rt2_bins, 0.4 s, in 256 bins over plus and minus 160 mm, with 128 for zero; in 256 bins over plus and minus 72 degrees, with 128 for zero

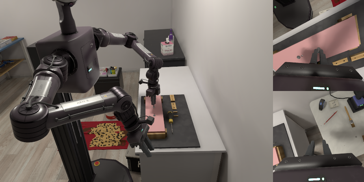R 455 -305 223, 45 -8 -89, -17 -99 0, 26. L 411 250 92, 0 -1 -100, 38 92 -1, 8. Base. Camera 551 -907 863, -18 85 -50, 98 17 -7

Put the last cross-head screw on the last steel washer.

0 128 128 128 128 128 128 194 128 128 126 128 128 128 243 128 128 128
